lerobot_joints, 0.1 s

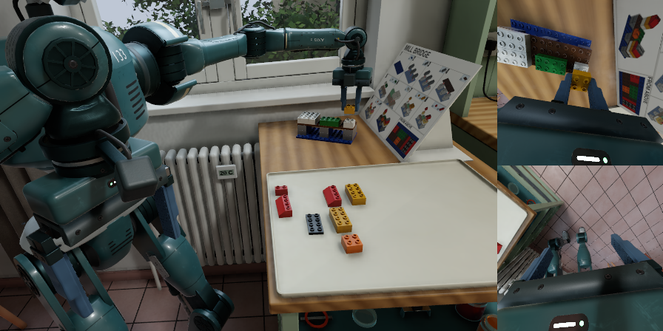R joints 78 44 -58 119 -86 115 -106, 376 -178 1075, 0 0 -100, 0 -100 0, 110. L joints 92 84 -96 57 -87 87 67, 362 688 969, 1 0 -100, 100 7 1, 30. Torso joints 417. Base. Camera 636 -314 1315, -50 73 -47, 84 53 -9
{"right_j1.pos": 78.2, "right_j2.pos": 44.2, "right_j3.pos": -57.7, "right_j4.pos": 119.4, "right_j5.pos": -85.6, "right_j6.pos": 115.0, "right_j7.pos": -106.3, "right_grip.pos": 100, "left_j1.pos": 92.5, "left_j2.pos": 83.8, "left_j3.pos": -96.4, "left_j4.pos": 57.0, "left_j5.pos": -87.4, "left_j6.pos": 86.6, "left_j7.pos": 67.1, "left_grip.pos": 28, "t1.pos": 417.4, "forward.pos": 0.0, "left.pos": 0.0, "turn_left.pos": 0.0}

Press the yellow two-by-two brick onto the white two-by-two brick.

{"right_j1.pos": 78.2, "right_j2.pos": 44.2, "right_j3.pos": -57.7, "right_j4.pos": 119.3, "right_j5.pos": -85.6, "right_j6.pos": 115.0, "right_j7.pos": -106.3, "right_grip.pos": 100, "left_j1.pos": 91.5, "left_j2.pos": 83.6, "left_j3.pos": -96.7, "left_j4.pos": 57.0, "left_j5.pos": -87.2, "left_j6.pos": 85.5, "left_j7.pos": 66.8, "left_grip.pos": 1, "t1.pos": 417.4, "forward.pos": -0.1, "left.pos": 0.1, "turn_left.pos": 0.0}
